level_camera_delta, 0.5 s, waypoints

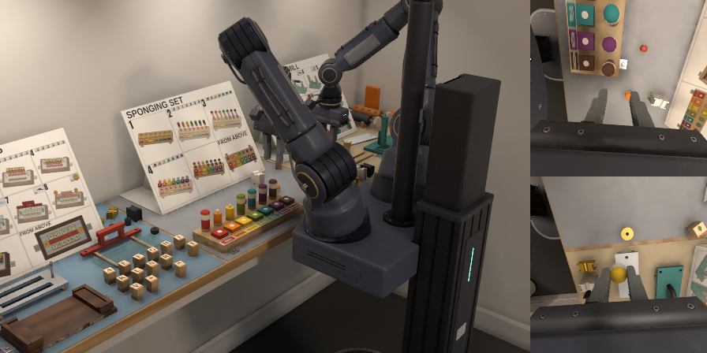R 193 729 1925, 0 100 0, -74 0 67, 24. L 29 705 1764, -1 100 -1, -75 0 66, 33. Base. Camera 840, 0 40 92, 100 -1 0

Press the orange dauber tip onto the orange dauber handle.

R512500508501499500476 L510556563501500499500
